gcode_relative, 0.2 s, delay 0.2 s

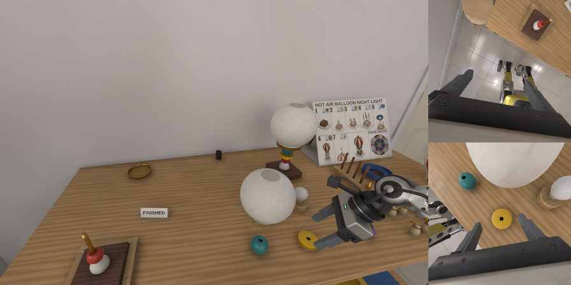R 294 -444 64, 38 34 -86, 66 -75 0, 79. L 284 259 359, 0 0 -100, 0 -100 0, 110. Base. Camera 122 -40 518, 79 -39 -48, -44 -90 0

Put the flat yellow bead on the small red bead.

G4 P0
